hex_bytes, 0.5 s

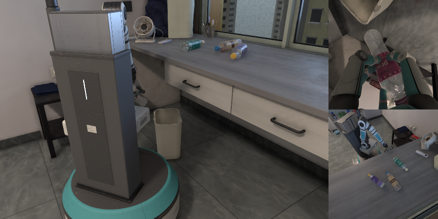R -227 612 1613, -3 82 58, -100 -6 2, 66, tips 0 -21 143, 25 -9 147, 31 41 146, -30 41 146, -25 -9 147. Camera 1111, -1 41 91, 100 3 0

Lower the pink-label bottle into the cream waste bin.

6F15079868996D2B01ACD8007F7801800800800800800800800800800800800800
